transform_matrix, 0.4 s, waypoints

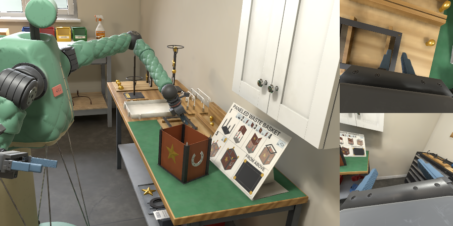R 346 -627 341, 100 3 -7, 6 -90 42, 110. L 702 378 75, 45 19 -87, 38 -92 0, 28. Camera 726 -1423 846, -6 93 -37, 100 8 5
right matrix: 0.052 0.057 0.997 0.346 0.425 -0.905 0.030 -0.627 0.904 0.422 -0.072 0.341; gripper: 0.110
left matrix: 0.808 0.384 0.448 0.702 0.334 -0.923 0.188 0.378 0.486 -0.003 -0.874 0.075; gripper: 0.028

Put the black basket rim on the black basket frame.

right matrix: 0.052 0.057 0.997 0.346 0.425 -0.905 0.029 -0.627 0.904 0.422 -0.072 0.341
left matrix: 0.811 0.376 0.448 0.703 0.327 -0.927 0.184 0.376 0.485 -0.003 -0.875 0.030
